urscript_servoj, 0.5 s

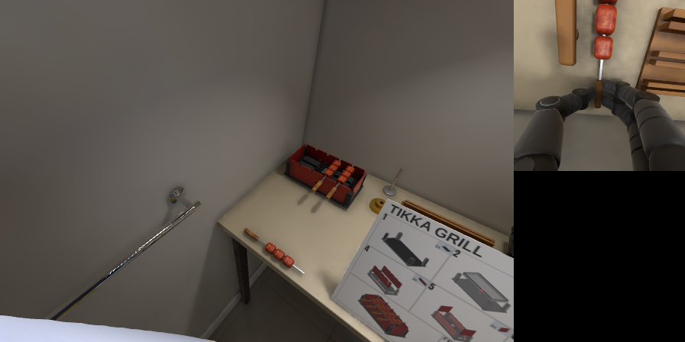R joints 107 54 -124 94 -66 8 46, 796 -474 23, 4 3 -100, 12 99 3, 6, tips 0 -16 176, 15 13 178, -15 12 178. Torso joints 701. Base. Camera 128 33 661, 63 37 -69, 50 -87 -1
servoj([1.8649, 0.9346, -2.1681, 1.6319, -1.1512, 0.1371, 0.8041])
rq_move(245)
set_thumb([0.000, -0.016, 0.176])
set_index([0.015, 0.013, 0.178])
set_middle([-0.015, 0.012, 0.178])
set_torso([0.701])
set_base([0.000, 0.000, 0.0000])

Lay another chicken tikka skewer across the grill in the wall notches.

servoj([1.9056, 0.9075, -2.1409, 1.6996, -1.1876, 0.1530, 0.7607])
rq_move(255)
set_thumb([0.000, 0.003, 0.167])
set_index([0.015, -0.002, 0.172])
set_middle([-0.015, -0.004, 0.171])
set_base([0.000, 0.000, 0.0006])
